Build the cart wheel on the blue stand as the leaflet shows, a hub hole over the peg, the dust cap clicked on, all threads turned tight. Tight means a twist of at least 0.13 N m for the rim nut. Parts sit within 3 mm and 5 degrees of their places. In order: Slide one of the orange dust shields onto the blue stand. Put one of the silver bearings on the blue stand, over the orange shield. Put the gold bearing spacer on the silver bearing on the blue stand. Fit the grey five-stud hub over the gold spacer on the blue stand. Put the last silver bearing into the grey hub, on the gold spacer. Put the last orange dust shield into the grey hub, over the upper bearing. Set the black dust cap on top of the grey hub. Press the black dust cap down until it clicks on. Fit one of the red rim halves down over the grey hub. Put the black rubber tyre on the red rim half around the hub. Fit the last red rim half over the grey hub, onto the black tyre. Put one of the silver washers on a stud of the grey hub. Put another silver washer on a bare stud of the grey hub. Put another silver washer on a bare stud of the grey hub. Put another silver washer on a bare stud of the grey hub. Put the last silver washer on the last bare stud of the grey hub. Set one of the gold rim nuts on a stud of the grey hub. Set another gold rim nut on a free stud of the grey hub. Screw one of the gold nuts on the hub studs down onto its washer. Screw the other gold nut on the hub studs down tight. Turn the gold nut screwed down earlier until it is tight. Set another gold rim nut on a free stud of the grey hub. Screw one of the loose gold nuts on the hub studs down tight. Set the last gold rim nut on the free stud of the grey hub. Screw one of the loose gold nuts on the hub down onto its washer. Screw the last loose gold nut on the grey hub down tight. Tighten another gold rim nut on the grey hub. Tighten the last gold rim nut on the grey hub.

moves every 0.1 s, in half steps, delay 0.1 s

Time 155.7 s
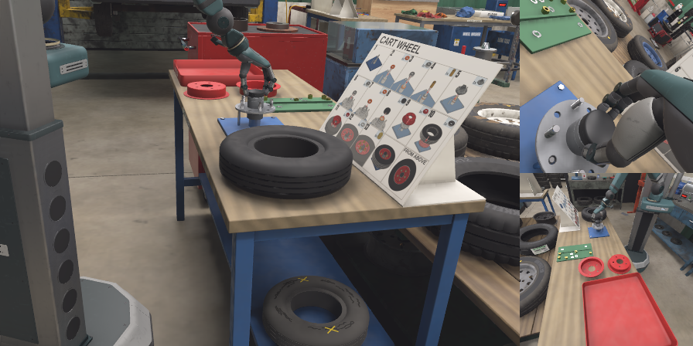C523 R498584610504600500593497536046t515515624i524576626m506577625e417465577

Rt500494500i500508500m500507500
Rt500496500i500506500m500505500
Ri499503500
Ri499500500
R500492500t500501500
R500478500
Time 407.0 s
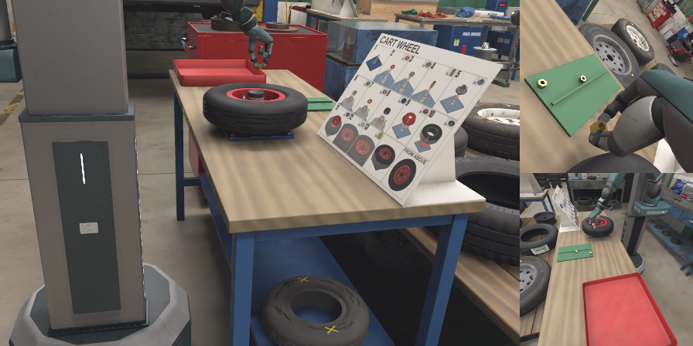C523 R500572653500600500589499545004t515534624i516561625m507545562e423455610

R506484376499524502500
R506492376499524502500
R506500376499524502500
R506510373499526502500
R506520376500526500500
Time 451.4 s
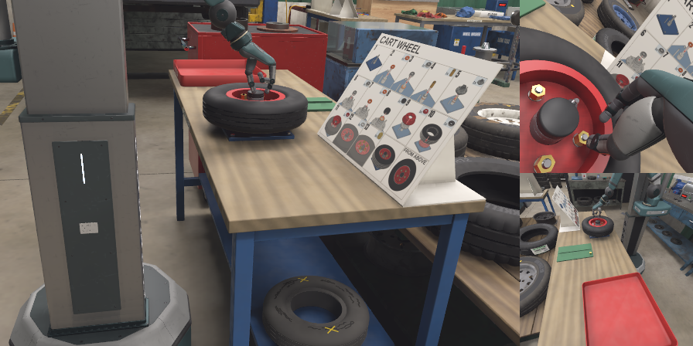C523 R501580598500600500600500506012t516528625i516566625m506544574e425453590

R498534499
R498542499
R498538499
R498530499
R498524499
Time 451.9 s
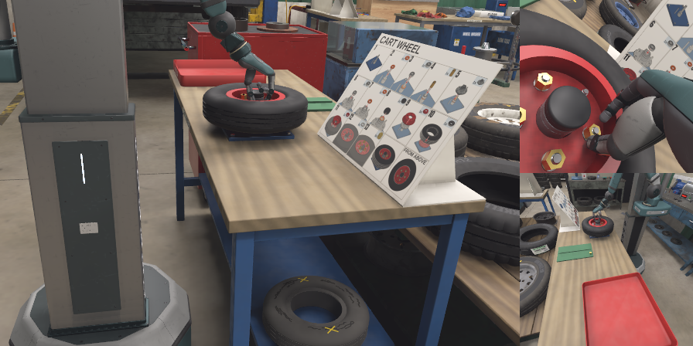C523 R501589598500600500600500506013t516527625i516566625m506544574e432458590

hold
R500504500
R500500500
hold
Rt500507500i500495500
hold
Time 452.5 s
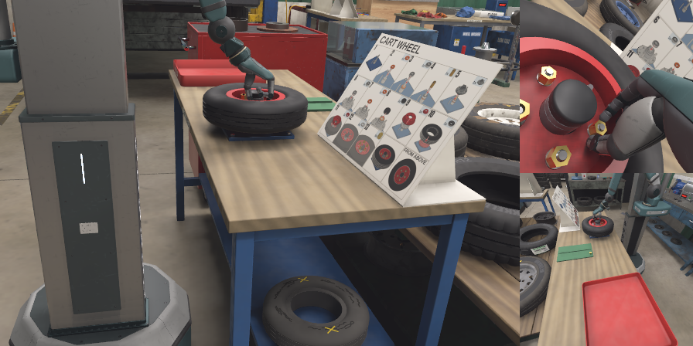C523 R501591598500600500600500505013t516527625i516566625m506544574e433459590

Ri500495500
Rt499501500i500495500
Rt500505499i500496499
Rt500511497i501491497m500500498
Rt502517494i503486495m500500497
Rt502517494i503485495m500500497
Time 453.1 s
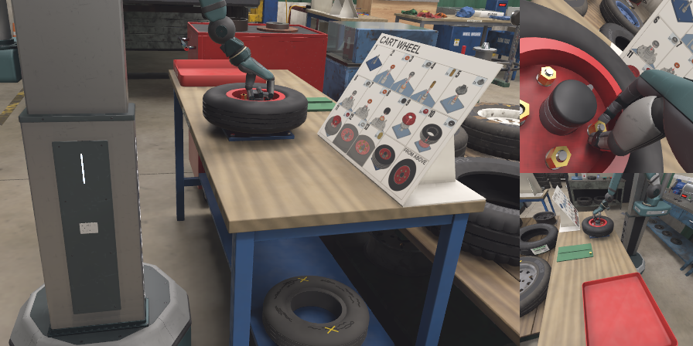C523 R501591598500600500600500506005t515533625i515561625m506544573e433459590

Rt502518494i502485495m500500497
Rm500500497
Rm500500497
Rm500500497
hold
Rm500500497
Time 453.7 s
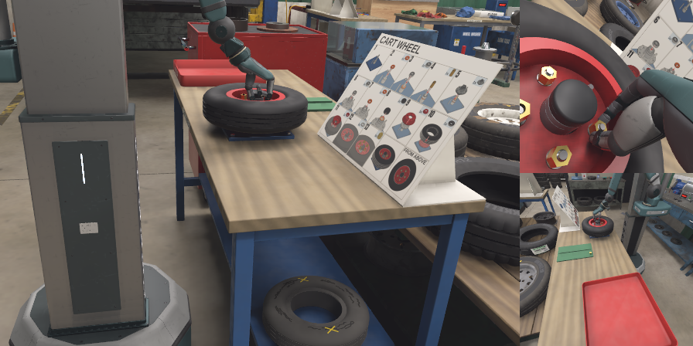C523 R501591598500600500600500506004t515533624i515560625m507544566e433459590

hold
hold
Rm500500497
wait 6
Rt501508497i501492497m500500501
Rt500496500i500504500m500500502
Rt498495500i501505500m500500503
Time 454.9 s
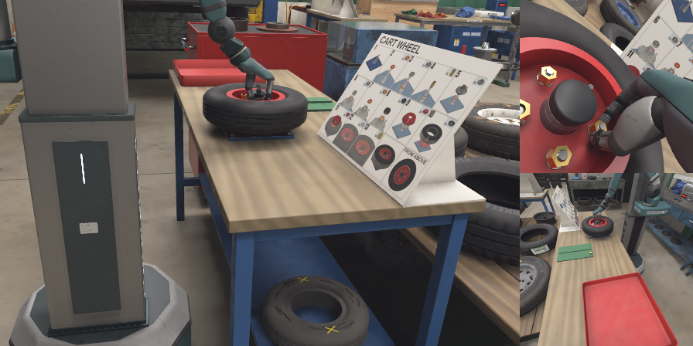C523 R501591598500600500600500506005t515533624i515561625m507544563e433459590

Rt494497500i505503500m500500503
Rt490502500i510499500m500500503
Rt488506500i511495500
Rt492507500i508493500
Rt500510500i501491499m500500501
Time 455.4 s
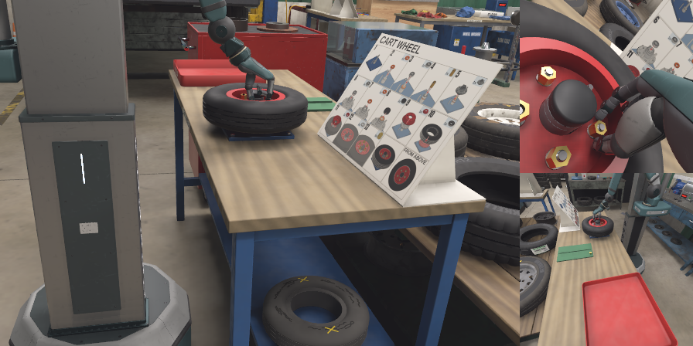C523 R501591598500600500600500505005t503533625i526561625m507544567e433459590

Rt509513498i495487496
Rt513516497i493484495m500500501
Rt514510498i494488496m500500501
Rt514509498
Rt515510498
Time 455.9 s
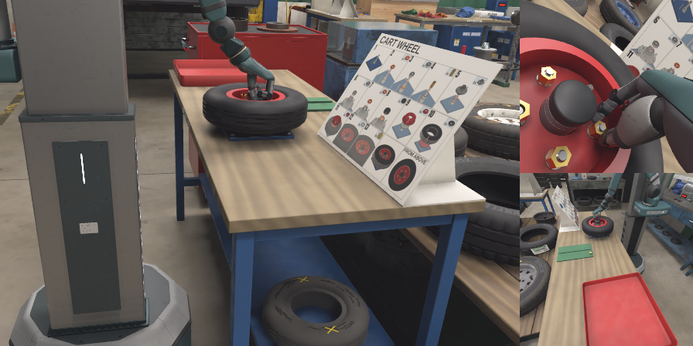C523 R501591598500600500600500506000t504538624i524557626m507544569e433459590

Rt514512496i496487494m500500501
Rt515513496
Rt515514495i496486494
hold
Rt514514495i498485494
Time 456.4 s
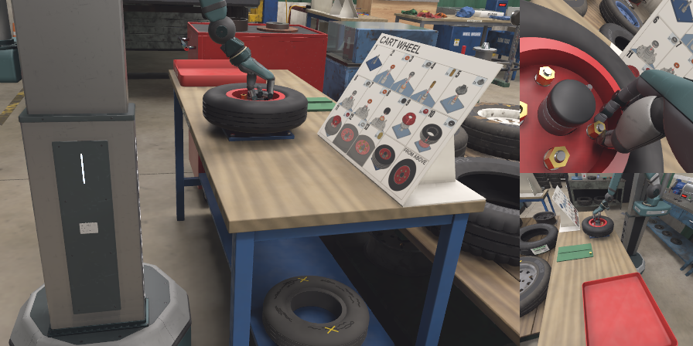C523 R501591597500600500600500505000t506537624i519558626m507544570e433459590

Rt514515495
Rt510496501i498503500
Rt510493501i499506500
Rt509492501i499507500
Rt503496500i503504500
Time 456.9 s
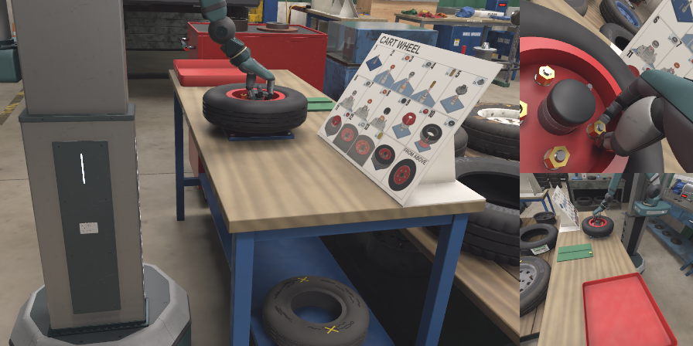C523 R501591598500600500600500506007t513531624i515562625m507544570e433459590

Rt492500500i508500500
Rt487504500i511496500
Rt488507500i510494500
Rt496509500i504492499
R501500498t506512499i498488498
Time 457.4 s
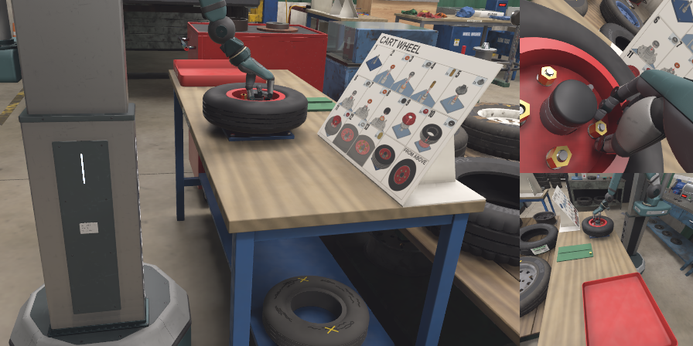C523 R501591598500600500600500506004t502533625i527560626m507544570e433459590

Rt513515497i494485495
R500500500t514510498i494488496
hold
Rt513510498
Rt514511497i496489495
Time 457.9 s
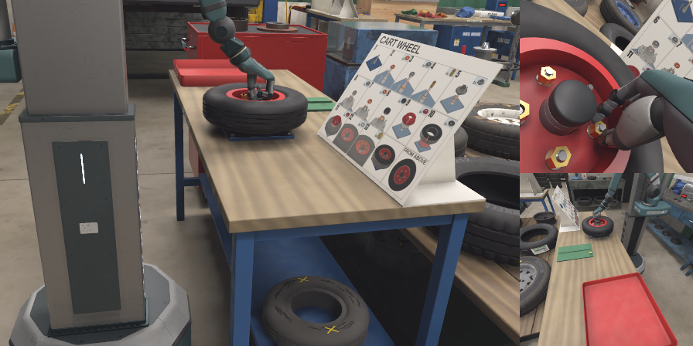C523 R501591598500600500600500506000t505538624i524556625m507544570e433459590

Rt515512496i496488494
Rt515513495i496487494
Rt515514495i496487494
Rt515515495
R498498496
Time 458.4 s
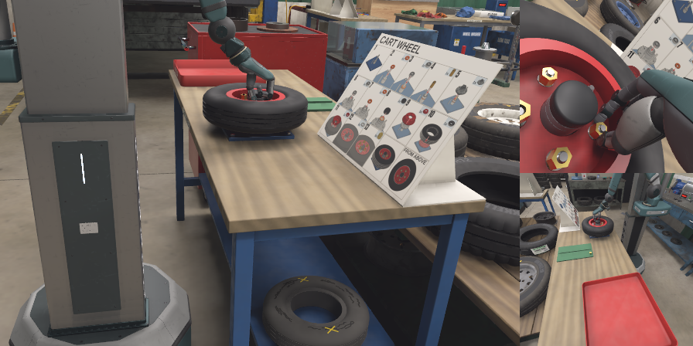C523 R501591598500600500600500506000t505536624i520557625m507544570e433459590

Rt511515495i499486495
Rt512508498i499493498
Rt512498500i498503500
Rt512494501i498507500
hold
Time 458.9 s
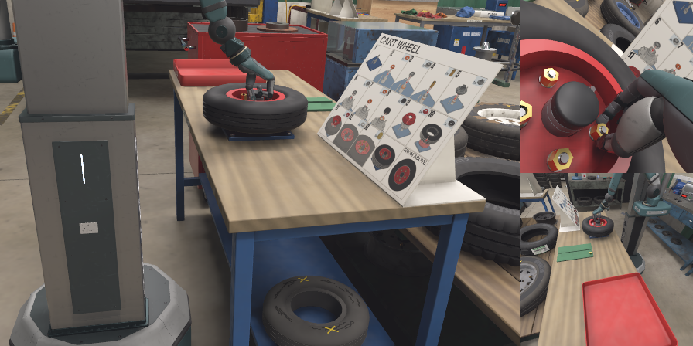C523 R501591598500600500600500506005t508532624i516561626m507544570e433459590

hold
Rt500499500
Ri500501500
Rt499500500i500499500
Ri500501500m500499503
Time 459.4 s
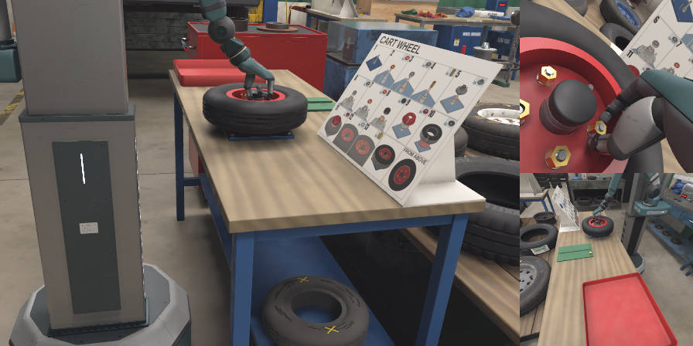C523 R501591598500600500600500505011t515529624i515565625m507544570e433459590

Rm500499504
Rt500502500i500498500
Rt500505500i500496500
hold
Rt500499500i500495500
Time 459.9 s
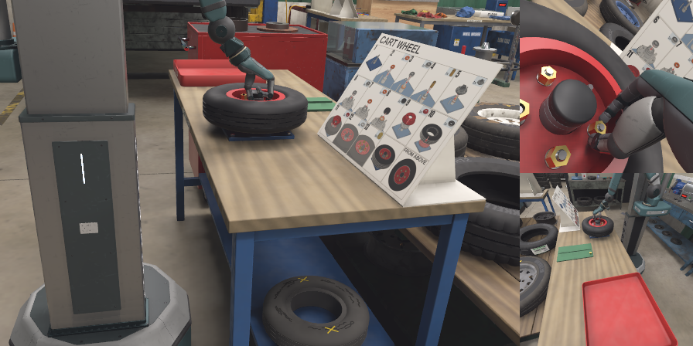C523 R501591598500600500600500505007t515531624i515563625m507543573e433459590

Rt500501500i500499500
Rt501507498i501494498
Rt501513496i502490496m500500497
Rt501509498i501493498
Rt500507498i501494498m500500497
Rm500500497
Rm500500497
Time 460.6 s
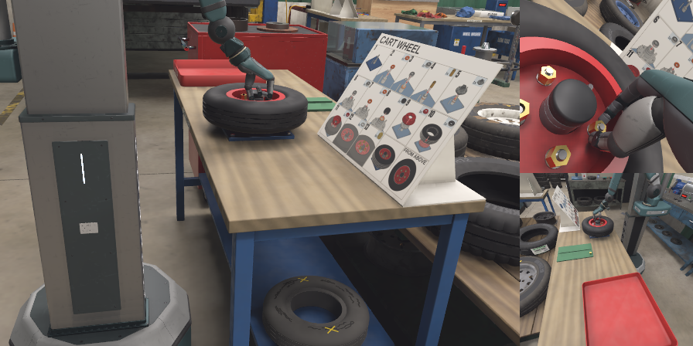C523 R501591598500600500600500505005t516532624i516561625m507543571e433459590

Rm500500497
hold
Rm500500497
hold
hold
Rm500501498
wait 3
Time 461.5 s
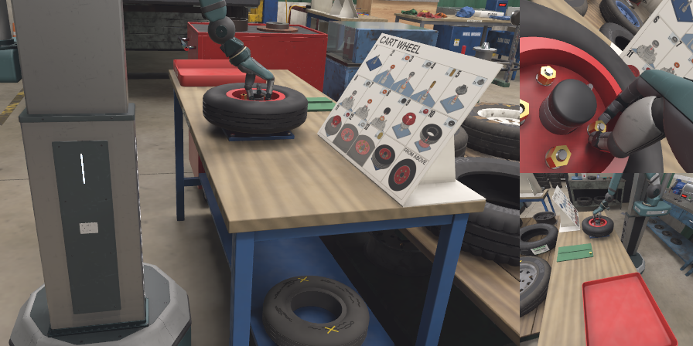C523 R501591598500600500600500505005t516532624i516561625m507544564e433459590

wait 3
Rt501513496i502488496m500500501
Rt500499500i500501500m500500502
Rt499495500i500505500m500500503
Rt495496500i504504500m500500503
Rt490499500i509501500
Rt487504500i512496500m500500502
Rt489506500i510494500m500500502
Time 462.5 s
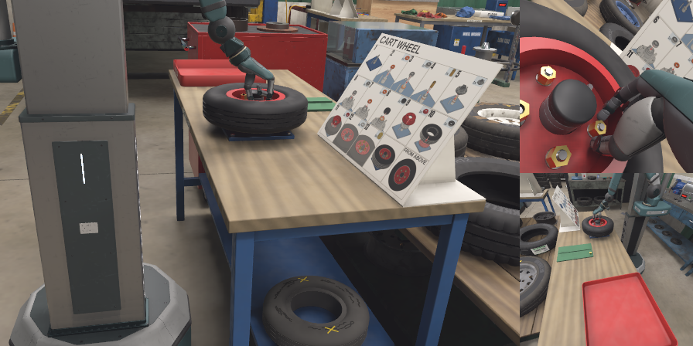C523 R501591598500600500600500505009t507530624i524564625m507544568e433459590

Rt497509500i503492499
Rt507513499i497488497
Rt513516497i493484495m500500501
Rt514509498i494489496
Rm500500501
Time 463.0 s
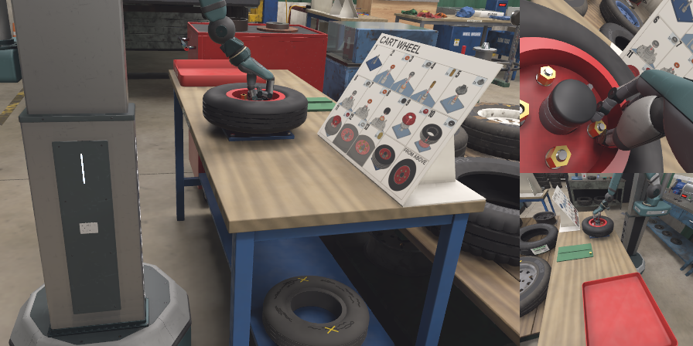C523 R501591598500600500600500505000t506539624i526556625m507544570e433459590

hold
Ri497490496
Ri497490496
Rm500500501
Rt512510498i496490496
hold
Rt513510497
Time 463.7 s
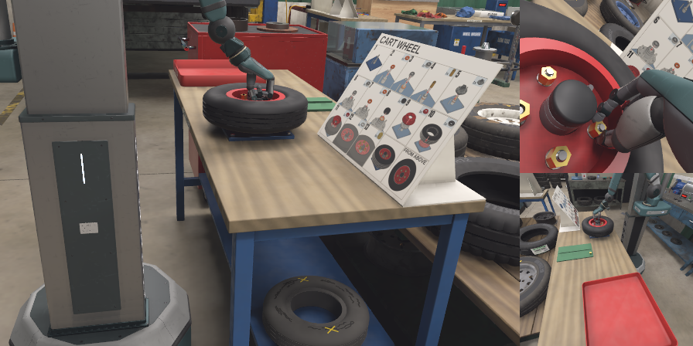C523 R501591598500600500600500506000t505537624i524556625m507544571e433459590

Rt501498500i501502500
Rt500496500i503504500
Rt498495500i504505500
Rt498497500
Rt497499500i503501500
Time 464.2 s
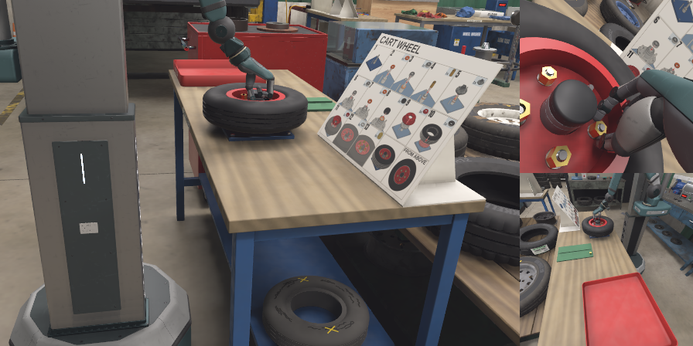C523 R501591598500600500600500506005t504533624i527561625m507544571e433459590

Rt497501500i503499500
Rt498502500i503498500
Rt500504500i500496500
Rt506509499i496492498
Rt511514498i492486496
